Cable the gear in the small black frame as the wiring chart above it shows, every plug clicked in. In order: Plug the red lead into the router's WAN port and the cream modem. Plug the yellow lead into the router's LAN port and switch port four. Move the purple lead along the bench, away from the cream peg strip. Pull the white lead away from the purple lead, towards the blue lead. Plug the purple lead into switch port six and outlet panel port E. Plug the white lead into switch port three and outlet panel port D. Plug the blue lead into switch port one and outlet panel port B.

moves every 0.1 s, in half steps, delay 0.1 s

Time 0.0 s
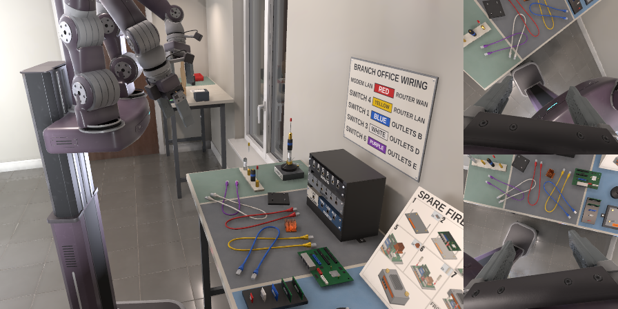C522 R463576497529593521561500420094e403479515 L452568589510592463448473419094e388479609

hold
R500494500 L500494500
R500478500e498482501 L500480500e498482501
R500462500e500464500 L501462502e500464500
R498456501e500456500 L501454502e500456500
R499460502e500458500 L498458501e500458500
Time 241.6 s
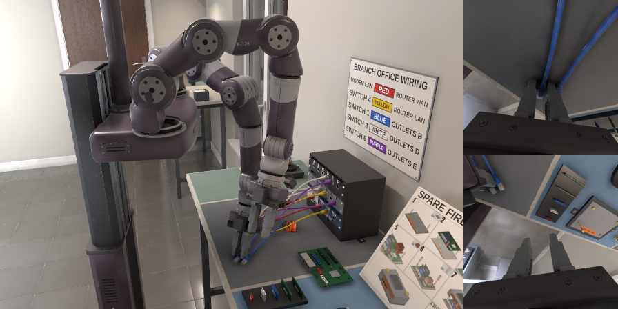C522 R514643460477593471578500438032e523521476 L501685492481593469586500448020e503563517

hold
hold
hold
L498498501500498500480
hold
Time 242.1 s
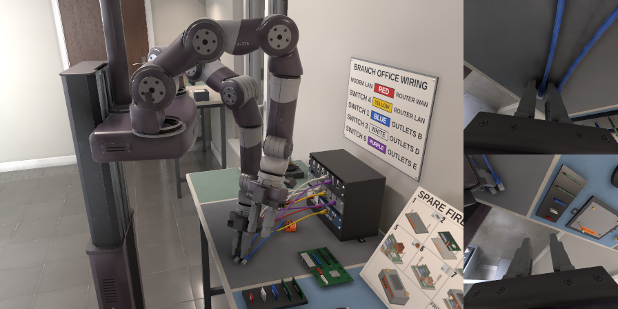C522 R514643460477593471578500438032e523521476 L501685492481593469586500449020e503563517

hold
hold
L497496503
L497486503
L498478501
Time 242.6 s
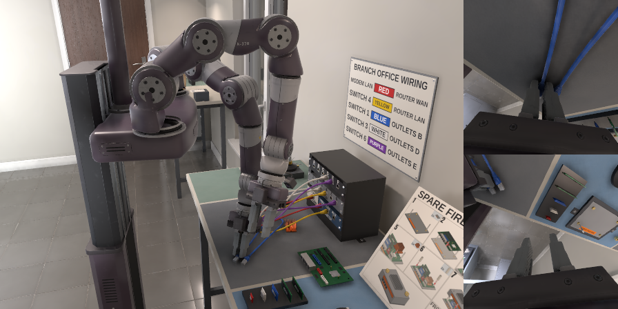C522 R514643460477593471578500438032e523521476 L501685492481593469586500449012e503563517

L498484501
hold
L497498503
hold
hold
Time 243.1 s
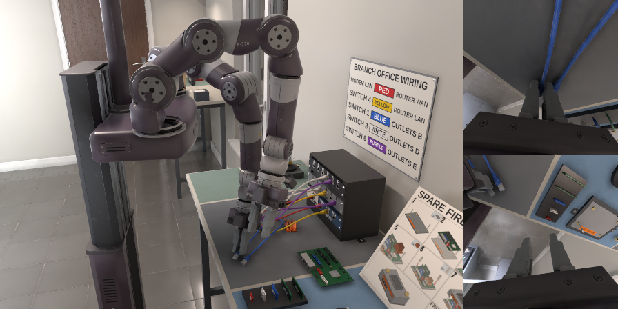C522 R514643460477593471578500438032e523521476 L501682492481593469586500449012e503560517

L490498509495506495500
L482498518487514491500
L474498524482518488500
L468496528480522487500
L467496530479524485500
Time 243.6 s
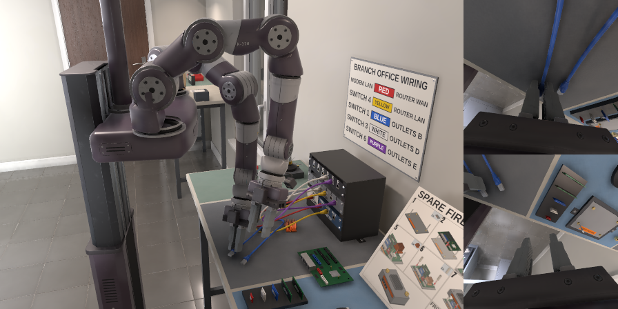C522 R514643460477593471578500438032e523521476 L496682496484590460579487440012e502561522

L467496530479524483500
L467498530479524483500
R497500505 L466496528479524483500
R496510522 L465496529479524485500
R496520543 L465496531479524485500
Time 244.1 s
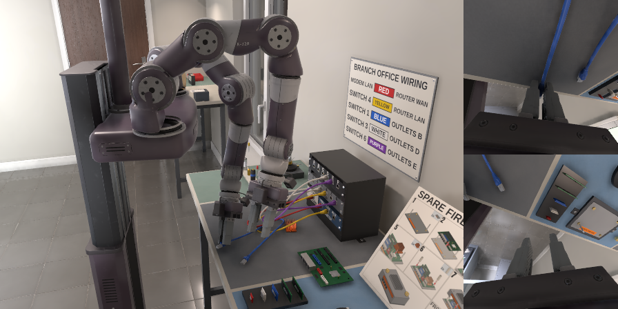C522 R514644461477593471578500438032e523521476 L488681503488584447562465430012e501563529

R495532562500498500500 L466498533477524486500
R495540576 L466496533477524484500
R494544583500498500500 L465496531479524485500
R494544583 L466496528482522487500
R493542579502498499500 L472498520484518488500
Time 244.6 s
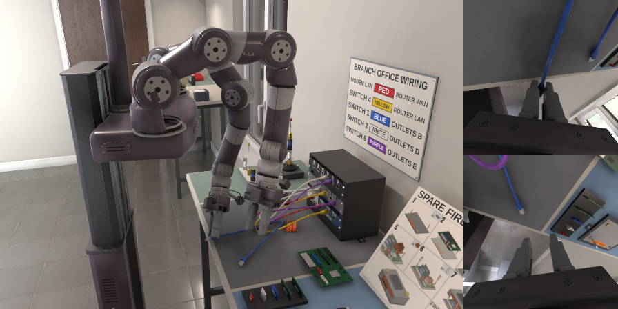C522 R512654479477593470579500439032e524530493 L479680511486574435539444427012e502570541

R495540572 L481498514490512493500
R495532557 L488498508495506497500
R496520538
R497510519
R499502504502498499500
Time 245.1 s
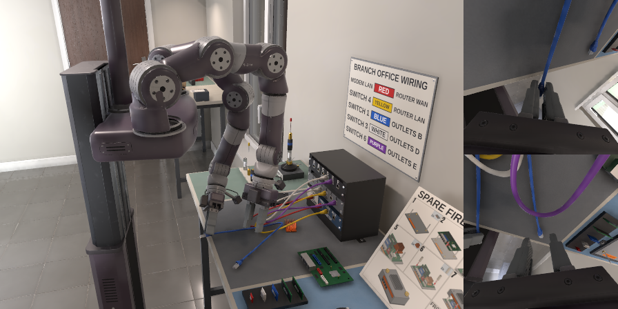C522 R511662494478593470580500440032e521540509 L476680514484570431531437429012e502573548

R498500501
hold
hold
hold
R488510489 L499498502504500501500
R477522477 L497498505511502503500
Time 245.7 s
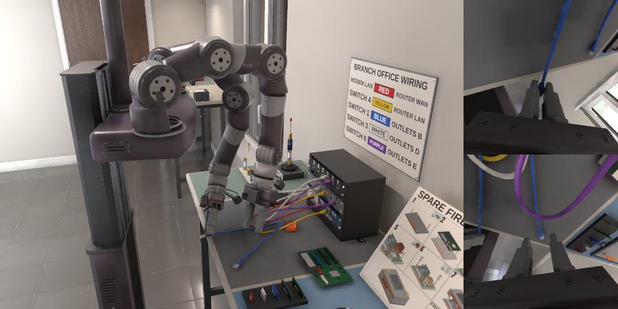C522 R511663495478593471580500441032e521540509 L476680513484571431531437429012e502573548

R471530471499502498500 L495498505516502506500
R468534469 L495500505519502507500
R471540473 L495500505516502506500
R476542480500500500500 L497498503512500505500
R487538489 L499498502507500502500
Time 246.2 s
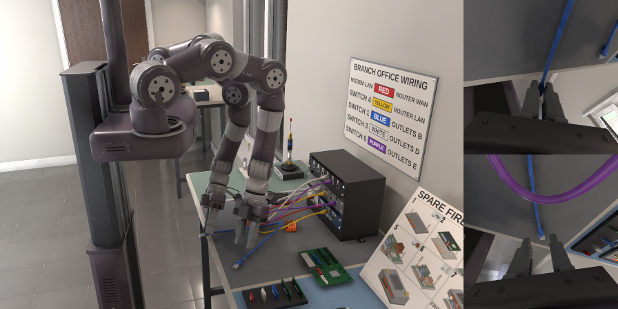C522 R504673487478593471580500440032e521549506 L475680515479579442533450420012e503568543

R495532495
R496518499
hold
hold
hold
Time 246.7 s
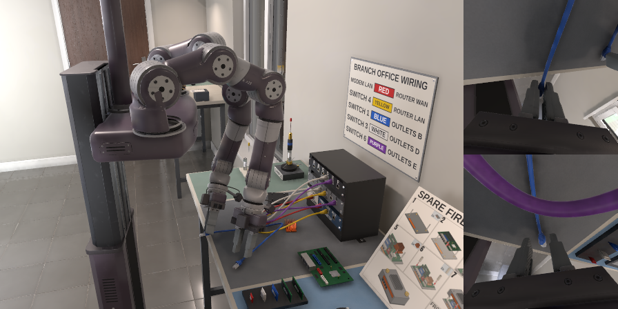C522 R503679486478593470580500440032e520556505 L476680515479580443533451419012e503567542

hold
hold
L498500499
hold
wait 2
R500502500
